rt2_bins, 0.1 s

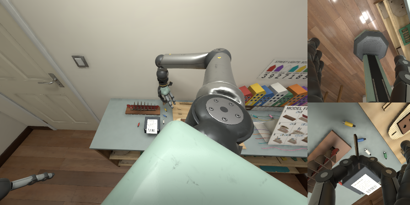R 377 -536 167, -17 1 -99, -99 2 17, 0, tips 0 -9 144, 23 78 144, 0 5 146, -23 87 141. L 431 221 304, 0 0 -100, 0 -100 0, 126, tips 0 76 145, 23 -74 147, 0 -74 147, -23 -74 147. Base. Head -51 49. Camera 102 -63 767, 41 -51 -75, -78 -63 0

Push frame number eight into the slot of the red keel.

0 144 139 129 128 128 141 255 128 128 128 128 128 128 128 128 128 128 128 128 128 128 128 128 128 128 0 128 128 128 128 128 128 128 128 128 128 128 128 128 128 128 128 128
